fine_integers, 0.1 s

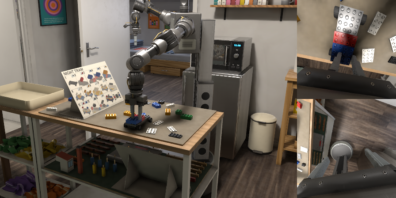R 404 -216 351, 0 0 -100, 0 -100 0, 110. L 388 747 76, 0 0 -100, -88 48 0, 32. Base. Camera 365 2262 637, -3 -96 -29, -100 3 0
40362,-21574,35138,-31410,20,-1,11000,38825,74721,7637,-15951,27046,15,3156,0,0,0

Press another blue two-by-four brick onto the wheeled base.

40392,-21529,35151,-31414,21,-1,11000,38842,74736,8209,-15955,27070,54,3975,-1,0,4
